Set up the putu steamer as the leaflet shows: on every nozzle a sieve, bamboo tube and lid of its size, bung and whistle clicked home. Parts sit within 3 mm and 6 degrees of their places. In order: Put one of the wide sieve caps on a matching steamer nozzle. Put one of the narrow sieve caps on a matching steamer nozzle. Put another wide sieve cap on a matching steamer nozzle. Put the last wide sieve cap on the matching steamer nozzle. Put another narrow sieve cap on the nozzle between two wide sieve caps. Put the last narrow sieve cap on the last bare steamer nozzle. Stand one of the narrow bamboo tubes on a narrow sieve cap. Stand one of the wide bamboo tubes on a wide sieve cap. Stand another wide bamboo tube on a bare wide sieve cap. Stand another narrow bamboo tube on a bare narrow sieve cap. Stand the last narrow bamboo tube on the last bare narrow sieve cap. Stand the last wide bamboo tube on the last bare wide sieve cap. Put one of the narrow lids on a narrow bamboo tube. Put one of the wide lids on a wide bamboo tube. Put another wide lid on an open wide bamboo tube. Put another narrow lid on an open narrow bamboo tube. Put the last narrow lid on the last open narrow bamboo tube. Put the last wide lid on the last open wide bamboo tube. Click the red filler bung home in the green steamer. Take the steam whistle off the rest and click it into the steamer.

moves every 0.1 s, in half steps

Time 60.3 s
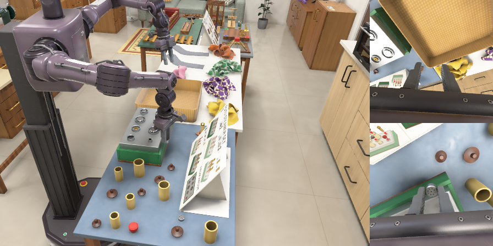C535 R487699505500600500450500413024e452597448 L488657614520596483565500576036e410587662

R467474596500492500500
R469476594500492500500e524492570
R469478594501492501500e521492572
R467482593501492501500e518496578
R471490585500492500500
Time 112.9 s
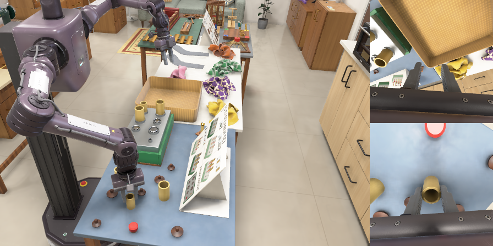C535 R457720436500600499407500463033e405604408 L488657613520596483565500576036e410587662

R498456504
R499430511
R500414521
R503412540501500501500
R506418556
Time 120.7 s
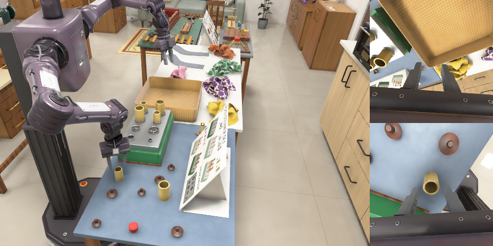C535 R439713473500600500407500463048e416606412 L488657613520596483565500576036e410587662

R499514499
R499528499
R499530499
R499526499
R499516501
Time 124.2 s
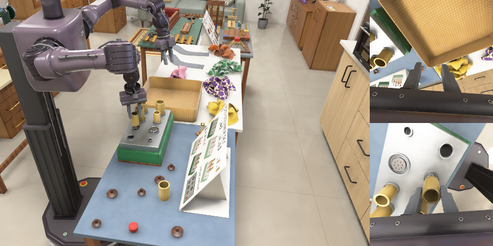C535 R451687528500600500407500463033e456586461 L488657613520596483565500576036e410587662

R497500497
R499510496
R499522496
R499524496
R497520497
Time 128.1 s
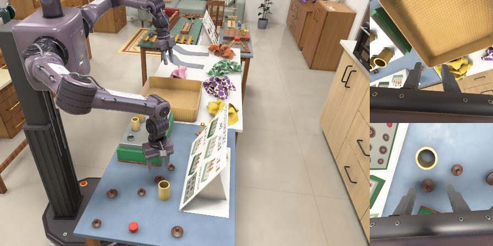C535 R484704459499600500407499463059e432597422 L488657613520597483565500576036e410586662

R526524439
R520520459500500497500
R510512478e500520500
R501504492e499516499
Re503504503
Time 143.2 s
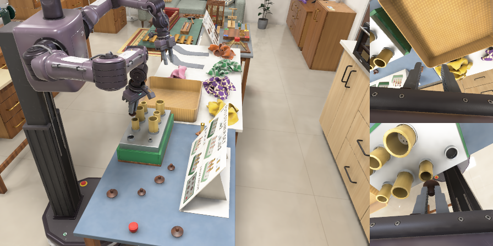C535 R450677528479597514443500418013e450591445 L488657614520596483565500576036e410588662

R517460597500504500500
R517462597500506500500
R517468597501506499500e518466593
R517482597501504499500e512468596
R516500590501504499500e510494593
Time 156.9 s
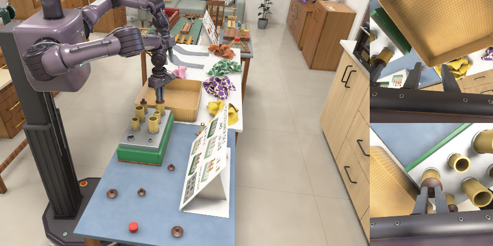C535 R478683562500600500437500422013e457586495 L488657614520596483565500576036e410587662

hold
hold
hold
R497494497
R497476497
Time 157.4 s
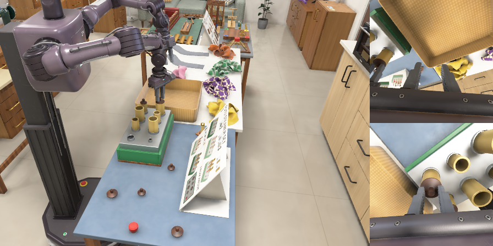C535 R478682562500600500438500422025e457586495 L488657614520596483565500576036e410587662

R495458491500500500504
R486450472
R479454449
R471474424e500476425
R463496407e498486413
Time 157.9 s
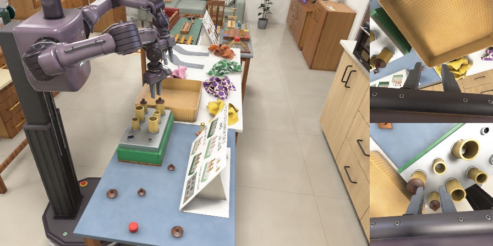C535 R473673549500600500438500422029e456579483 L488657614520596483565500576036e410587662

R461514401500500500500e496500410
R462522403e493510410
R462526406e488512417
R461528404e481510418
R461528404e475510418
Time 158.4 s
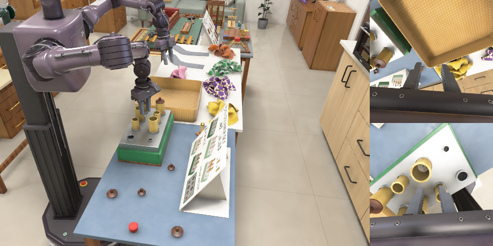C535 R463679522500600500438500422029e453580458 L488657614520596483565500576036e410587662

R463526404e470512417
R463528404e464516420
R462530403e457520421
R461528404e448520420
R462526406e439518418
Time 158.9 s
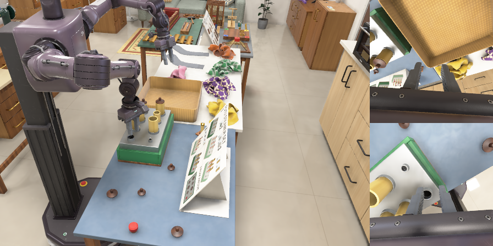C535 R453687496500600500438500422029e441585434 L488657614520596483565500576036e409587662

R463528404e427526418
R463528404e416544420
R462528406e403550423
R462530406e392552432
R463536407e383552446 Le506498498
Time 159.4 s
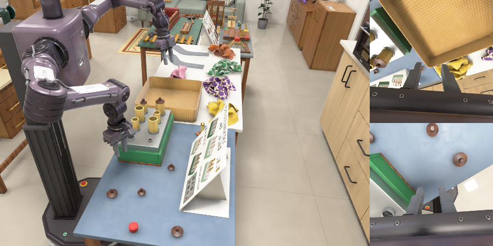C535 R443696470500600500438500422029e415596412 L488657613520596483565500576036e410587662

R463544410e385544460
R468554419e402534477
R473564430
R481570448
R487568467
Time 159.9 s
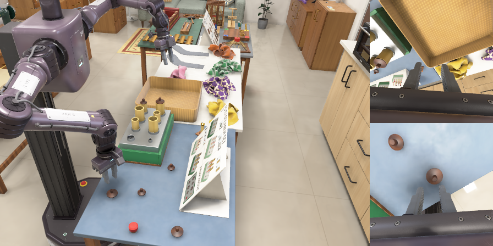C535 R436713452500600500438500422029e392604406 L488657613520596483565500576036e410587662

R493554483
R498536494
R497516500
R499504501
hold
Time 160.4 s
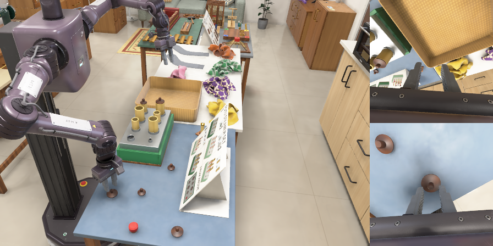C535 R436720450500600500438500422029e395605406 L488657613520596483565500576036e410587662

R499498501
hold
hold
R499498501
R500498503
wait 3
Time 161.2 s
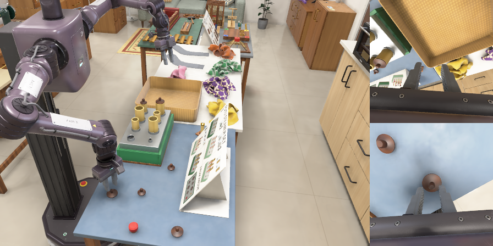C535 R436720451500600500438500422029e395605406 L488657613520596483565500576036e410587662

R497512500
R497526497
R497526497e512512505
R497520500
R497514500
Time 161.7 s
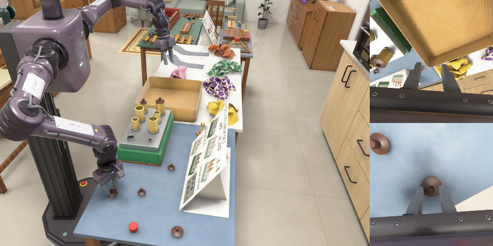C535 R435725450499600500438500422029e398607407 L488657613520596483565500576036e410587662

R500506500
hold
hold
R497500500500500500482
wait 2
R499498501
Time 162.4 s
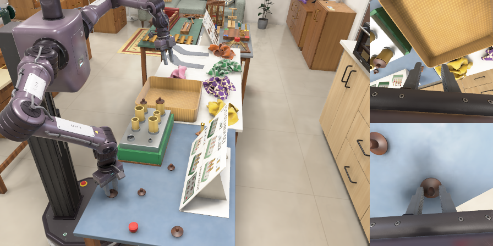C535 R436726450500600500438500422022e399607407 L488657613520596483565500576036e410587662

hold
hold
R499496499500500500495
R499478499
R500454503500500500495
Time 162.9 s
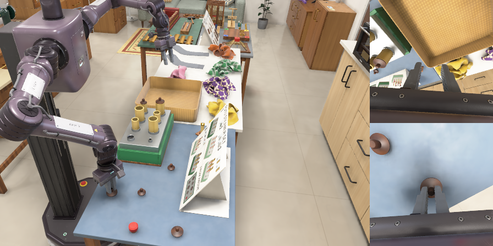C535 R436723450500600500438500422012e397607407 L488657613520597483565500576036e410587662

R501430513
R500412521500500500504
R505408536
R508412552
R511426570
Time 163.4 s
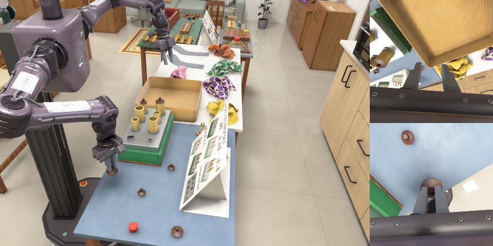C535 R437700460500600500437500422013e393604406 L487657613520596483565500576036e410587662

R515438583
R517452592
R517464597e625486545
R516470600e628468563 Le501496499
R516472600e624450580
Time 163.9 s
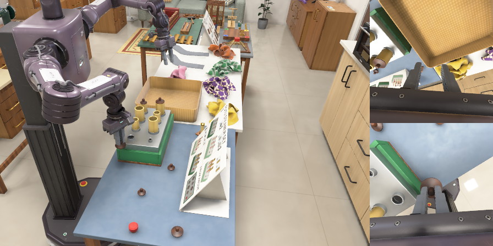C535 R443689486500600500438500422013e423600416 L488657613520597483565500576036e410587662

R515472599e609438590
R516472600e593446597
R516474600e577450600
R515474599e562454600
R517474597e547452605
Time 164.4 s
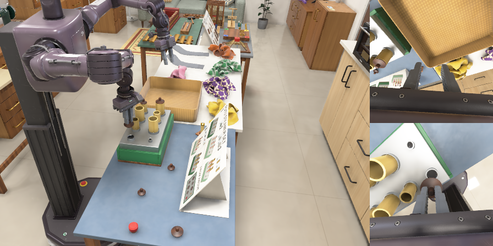C535 R448682514500600500437500422013e448585443 L488657614520596483565500576036e410586662

R518474599e537462603
R517474597e530482594
R515474596e523490589
R514478586 Le509508498
R512484574
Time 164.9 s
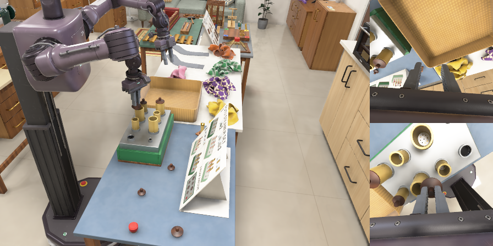C535 R453675540500600499438499422013e455579469 L488657614520597483565500576036e410587662

R508492554
R505498533
R502500514
hold
hold
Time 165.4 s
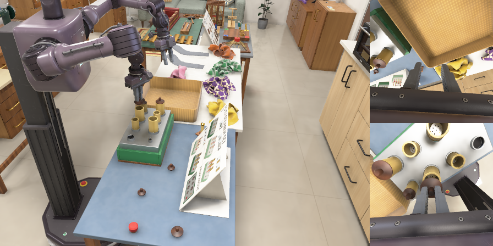C535 R454675547500600500438500422013e456579478 L488657614520596483565500576036e410588662

hold
hold
hold
hold
R499500496
hold
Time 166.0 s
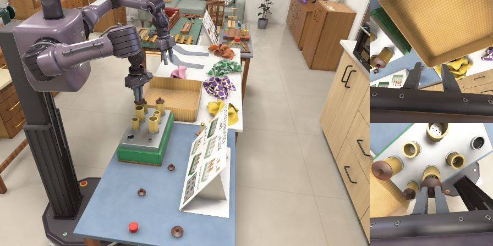C535 R454675547500600500438500422013e456579477 L488657614520596483565500576036e410588662

hold
hold
R496514498
R495528497
R497528497
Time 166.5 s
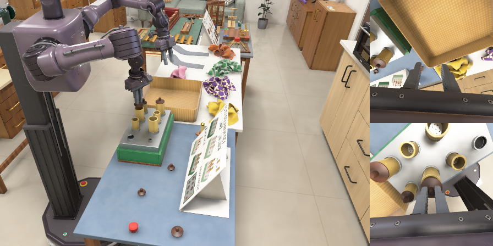C535 R454679546500600500438500422013e457581478 L488657614520596483565500576036e410588662

R499522499
R497516497
R497512497
R497508497
hold
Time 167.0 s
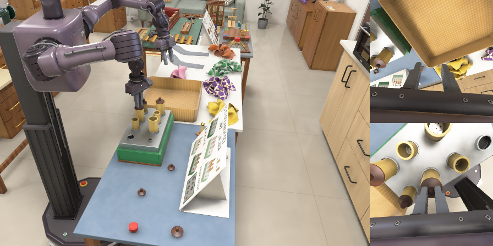C535 R454683546500600500438500422013e458584479 L488657614520596483565500576036e410588662

R499500499
R499500499
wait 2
R496498498500500500512
hold
R499500499
hold
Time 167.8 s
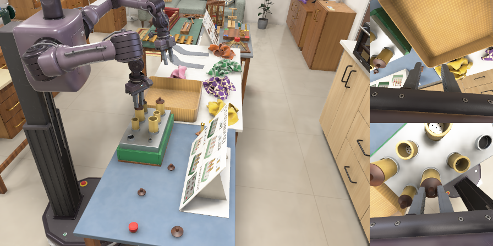C535 R454683546500600500438500422025e458584479 L488657614520596483565500576036e410588662

R497496497
R497478497
R502458493500500500504
R513450475
R525454456e487470455
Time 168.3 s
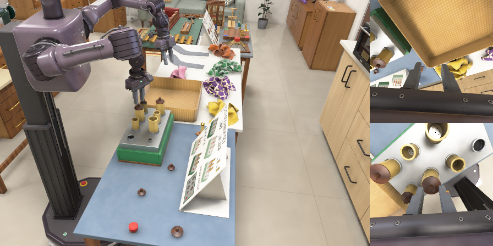C535 R456676544500600500438500422029e456580475 L488657614520596483565500576036e410588662

R541472435e485476441
R552492420
R556508416
R558518417
R558522417
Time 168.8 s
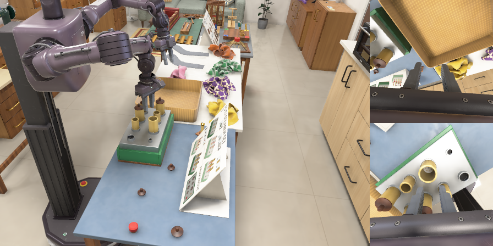C535 R470675524500600500438500422029e452578457 L488657613520596483565500576036e410588662

R555524417
R553526418e484508458
R553530418
R553540421
R548552428
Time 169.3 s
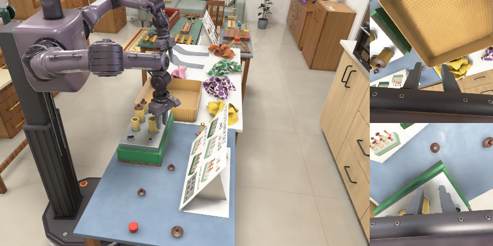C535 R485683502499600500438500422029e448582446 L488657614520596483565500576036e410588662

R541566437
R533578450
R524590463e515544511
R514594477500500497500e514556509
R506586489e511568506
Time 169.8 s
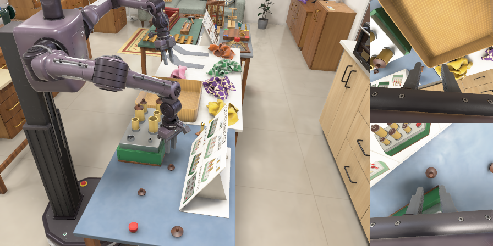C535 R494706490500600500438500422029e451594445 L488657614520596483565500576036e410588662

R500576494e509560513
R499556499
R497536500
R497516500
hold
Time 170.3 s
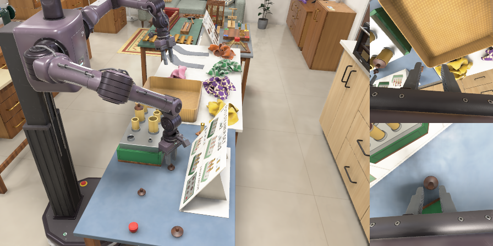C535 R494720489500600500438500422029e452604447 L488657614520596483565500576036e409588662

hold
hold
R499512499
R500526497
R497528497
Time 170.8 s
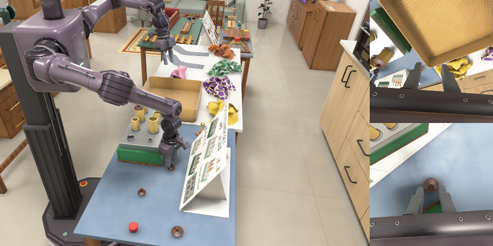C535 R495723489500600500438500422029e452606448 L488657614520596483565500576036e410588662

R499520499
R499512499
R499506499
hold
hold
R496498498500500500482
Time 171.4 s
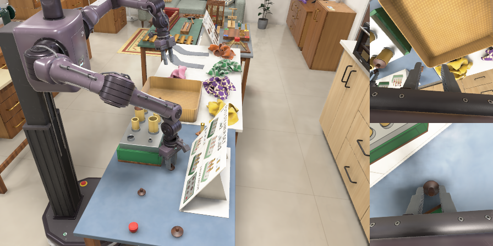C535 R495726489500600500438500422029e453608449 L488657614520596483565500576036e410588662

hold
R499498499
hold
hold
hold
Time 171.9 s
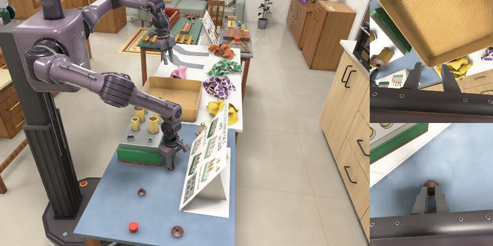C535 R495726489500600500438500422013e453608449 L488657614520596483565500576036e410588662

R497496500500500500495
R499480501500500500495
R498460507
R500440527
R501430550
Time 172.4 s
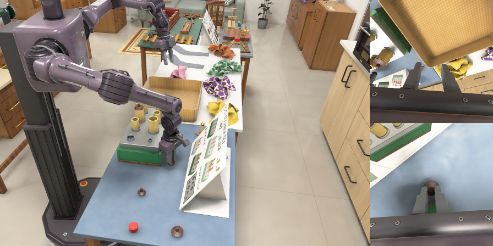C535 R495718492500600500438500422013e453604448 L488657613520596483565500576036e410588662

R503430567e517464538
R502436575
R499438581
R492440579
R482438577
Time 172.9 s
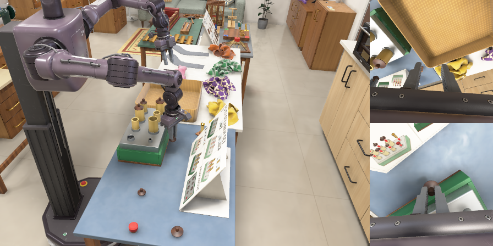C535 R495700513500600500438500422013e456596459 L488657614520596483565500576036e410587662

R474440573
R466440570
R456440568
R448442565e501470534
R444448560e498462537
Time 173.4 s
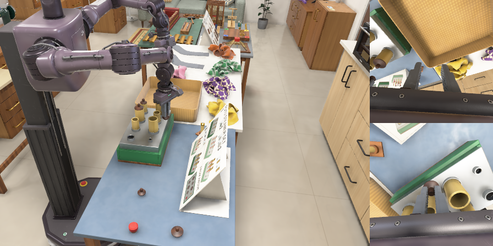C535 R485684533500600500438500422013e458588469 L488657614520596483565500576036e410588662

R449460551e496460541
R455476543
R469498528
R484512515
R493512504
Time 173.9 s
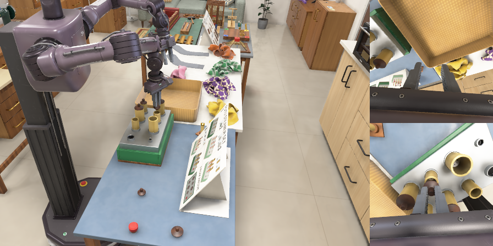C535 R476680543500600500438500422013e457584476 L488657614520596483565500576036e410588662

hold
hold
hold
R497510497
R497522497
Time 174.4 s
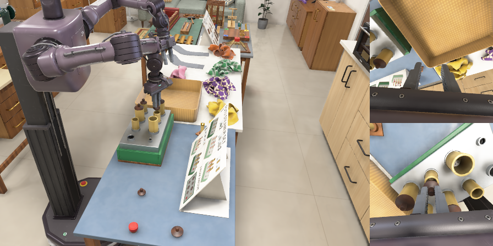C535 R475681543500600500438500422013e458585476 L488657614520596483565500576036e410588662

R497522497
R500516497
R497512497
R497510497
R497506497
